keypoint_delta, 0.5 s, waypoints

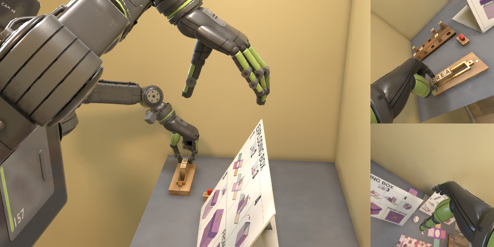R 56 245 731, 0 100 0, 98 0 -18, 96, tips 15 -12 123, 21 106 124, 4 106 125, -13 107 122, -28 104 102. L -13 656 1322, -1 100 3, -99 -1 13, 8, tips 16 -30 124, 17 -61 125, 6 -45 62, -10 -43 56, -22 -42 51. Base. Camera 1504, -1 38 93, 100 2 0

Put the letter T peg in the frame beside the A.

R500500500 L500486499495499501506500500t499503501i499494500m500500508r500502507l500502505 B500500500
